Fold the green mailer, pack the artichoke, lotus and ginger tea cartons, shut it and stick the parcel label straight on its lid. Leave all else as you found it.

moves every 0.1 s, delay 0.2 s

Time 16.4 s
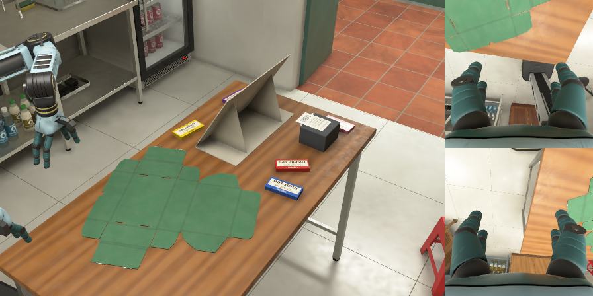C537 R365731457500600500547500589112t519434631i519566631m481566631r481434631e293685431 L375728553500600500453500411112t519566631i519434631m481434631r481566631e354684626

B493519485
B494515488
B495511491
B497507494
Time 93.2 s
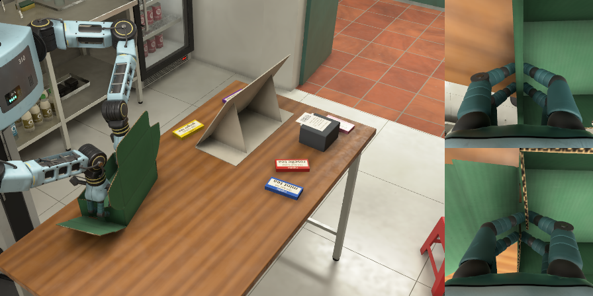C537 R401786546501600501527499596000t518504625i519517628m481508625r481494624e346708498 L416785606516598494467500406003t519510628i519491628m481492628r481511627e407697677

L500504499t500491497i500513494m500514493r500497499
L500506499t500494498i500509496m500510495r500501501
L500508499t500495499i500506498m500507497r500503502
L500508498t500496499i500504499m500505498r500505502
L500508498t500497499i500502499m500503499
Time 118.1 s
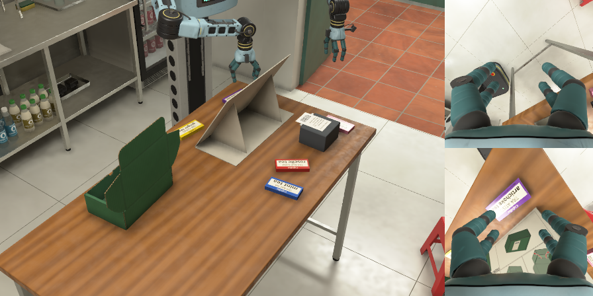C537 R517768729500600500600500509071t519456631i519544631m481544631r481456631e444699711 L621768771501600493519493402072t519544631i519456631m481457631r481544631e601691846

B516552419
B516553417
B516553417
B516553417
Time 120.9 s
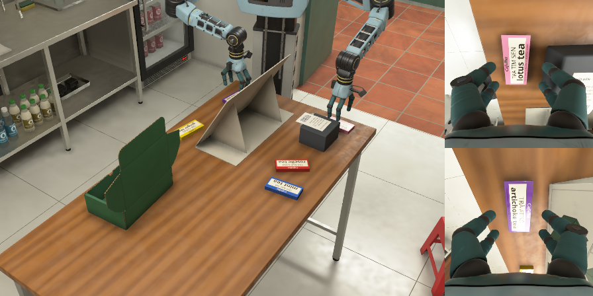C537 R509783730500600500572500430071t519456631i519544631m481544631r481456631e447707770 L610783679499600501439500421072t519544631i519456631m481457631r481544631e649696737

R500523502 L500522502
hold
hold
L499499501
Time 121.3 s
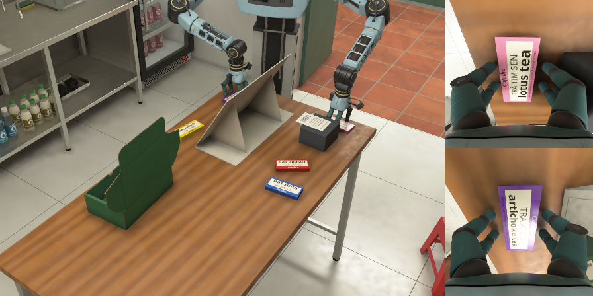C537 R509793731500600500572500430071t519456631i519544631m481544631r481456631e449711770 L610793679499600501439500421072t519544631i519456631m481457631r481544631e646700735

hold
Rt500506500i500494500m500494500r500506500 Lt500494500i500505500m500505500r500494500
Rt500512500i500488500m500487500r500512500 Lt500488500i500511500m500511500r500488500
Rt500512500i500488500r500512500 Lt500488500i500511500m500511500r500488500
Rt500503500i500497500m500497500r500503500 Lt500494500i500511500m500511500r500489500
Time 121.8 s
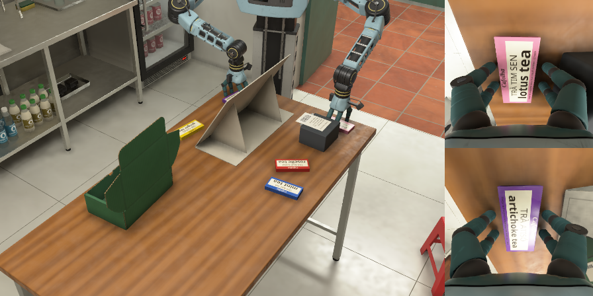C537 R509793731500600500572500430066t519459631i519542631m481542631r481458631e449711770 L610793679499600500439500421068t519541631i519457631m481458631r481542631e646700735

Rt500504499i500493499m500494499r500507499 Lt500495500i500505500m500501500r500495500
Rt500509499i500486498m500486498r500514498 Lt500497499i500505499m500505499r500495499
Rt500514498i500479496m500479496r500521496 Lt500491499i500512498m500513498r500487498
Rr500519496 Lt500487497i500521496m500522495r500480496
Lt500487497i500521495m500522495r500480495
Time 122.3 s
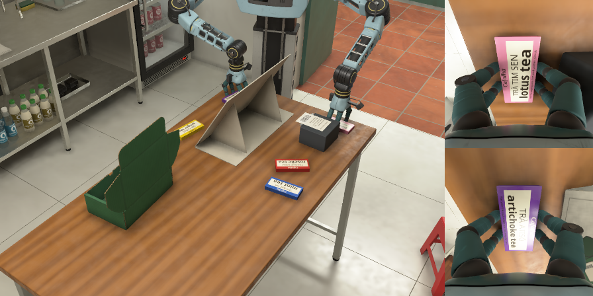C537 R509793731500600500572500430050t519468631i519534631m481533631r481467631e449711770 L610793679500600500439500421051t519532631i519465631m481465631r481533631e646700735

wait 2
Li500520496
hold
R499500501
R499498501e501497498 L500498501
R499491501e499493498 L500491501
R500481501 L499481501
R500468501 L499467502
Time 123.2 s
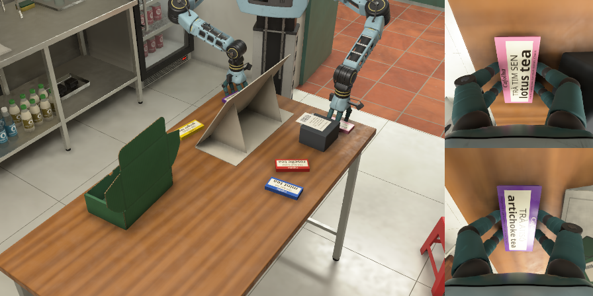C537 R509793731500600500572500430050t519468631i519534631m481533631r481467631e449710770 L610793679499600500439500421050t519531630i519466631m481466631r481532631e646700735

R500459501500499500500 L500458505
R501457499500496500500 L501457513e515481510
R502461497500492500500 L501462524e519483516
R505468495500486500500 L502470539501498500500
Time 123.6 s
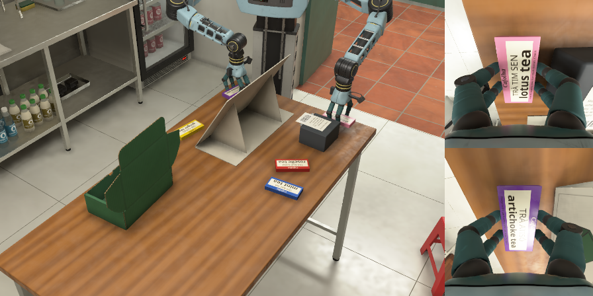C537 R509782731500600500572499431050t519468631i519534631m481533631r481467631e446705770 L610782680499600500438499421050t519531630i519466631m481466631r481532631e651695739

R507475493500482500500 L503477552
R508479491500479500500 L504482562501497500500
R508481491500477500500 L504485567
R508482491500477500500 L503486569501497500500
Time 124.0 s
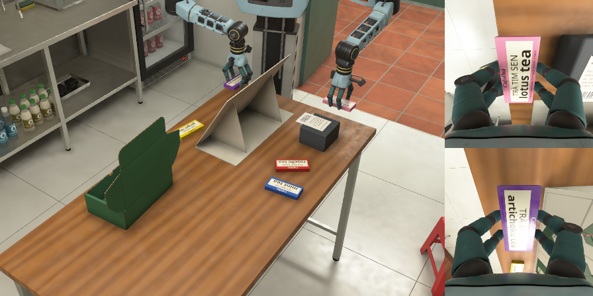C537 R511771728501600500583499444050t519468631i519534631m481533631r481467631e448700768 L611772694499600499440499420049t519531630i519466631m481466631r481532631e661692750

R508485492500479500500 L503486569
R505490494500486500500 L503487567502497499500
L502488561
L501492542502498500500
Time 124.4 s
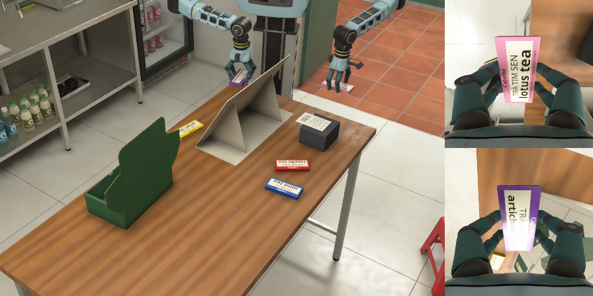C537 R514765725500600500595500468050t519468631i519534631m481533631r481467631e450698766 L612767717499600499442499418049t519531630i519466631m481466631r481532631e670693767

R499499501
hold
hold
hold
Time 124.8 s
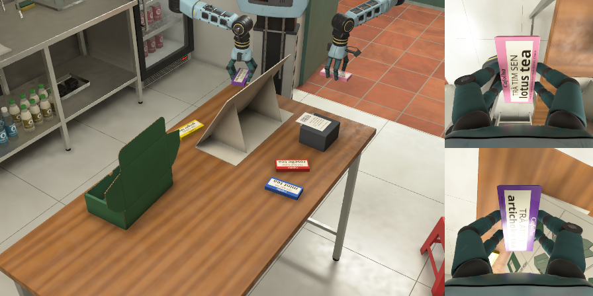C537 R514764724501600500596500472050t519468631i519534631m481533631r481467631e451698766 L612764730499600500444499417049t519531630i519466631m481466631r481532631e673694775

hold
hold
L500499502
R499500501500499500500 L500499502
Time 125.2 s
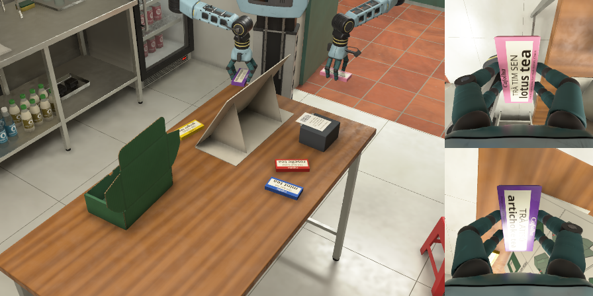C537 R514764724500600500596500471050t519468631i519534631m481533631r481467631e451698766 L612764730499600501444500417049t519531630i519466631m481466631r481532631e673694775

hold
hold
hold
B499500496
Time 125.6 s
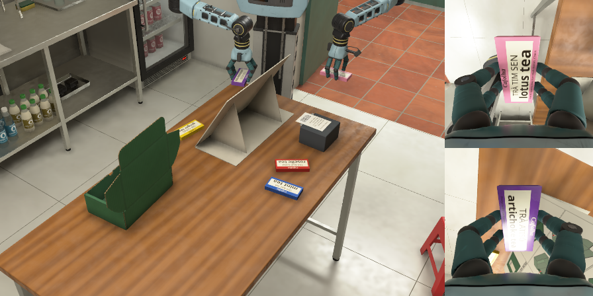C537 R514764724500600500596500472050t519468631i519534631m481533631r481467631e451698766 L613764730499600501444500417049t519531630i519466631m481466631r481532631e673694775

B498498484
L499499502 B496496467
R498499502 B494494451
B492493440
B491493435
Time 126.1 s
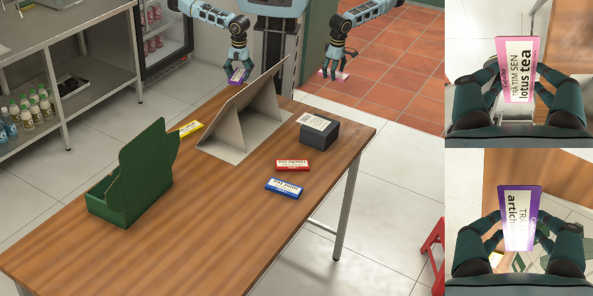C537 R507764728500600500594500466050t519468631i519534631m481533631r481467631e445698777 L606765728499600501439500421049t519531630i519466631m481466631r481532631e667694766

B491493435
B491493439
B493494449
B495496463
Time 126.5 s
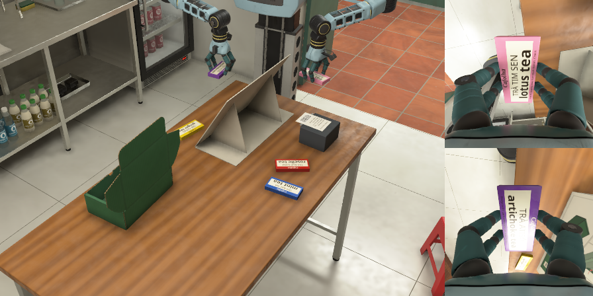C537 R488764744501600500586500449050t519468631i519534631m481533631r481467631e437698803 L584764725500600501425500434049t519531630i519466631m481466631r481532631e653694750

B498498481
B499499496
B500497507
B500493515
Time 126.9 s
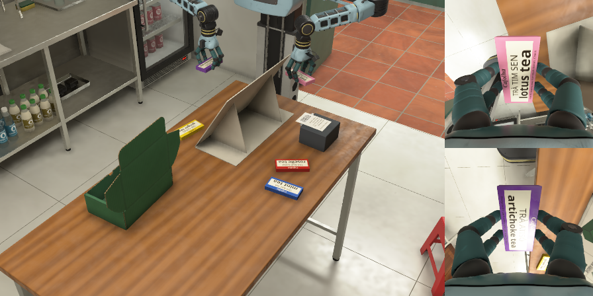C537 R480764752501600500581499441050t519468631i519534631m481533631r481467631e435698813 L574764724500600501419500442049t519531630i519466631m481466631r481532631e646694745

B500489521
B500486527
B501482534
B501479541
